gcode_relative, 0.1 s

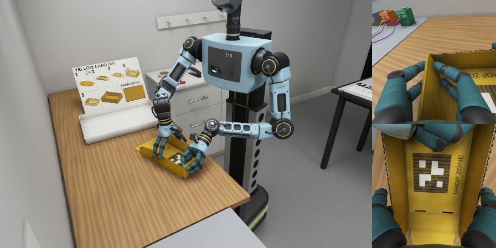R 470 -20 49, -1 14 -99, 100 9 0, 112, tips 19 -87 119, 19 86 119, -19 86 119, -19 -86 119. L 507 121 37, 88 13 -45, 7 -99 -15, 10, tips 18 6 130, 19 -20 131, -19 -16 131, -19 19 130. Base. Camera 1099 746 753, -60 -62 -50, -70 71 -4

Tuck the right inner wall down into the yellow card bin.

T2 G91 G1 X-0.9 Y1.5 Z-4.0 A-0.2 B-1.8 C-0.1 S0.0
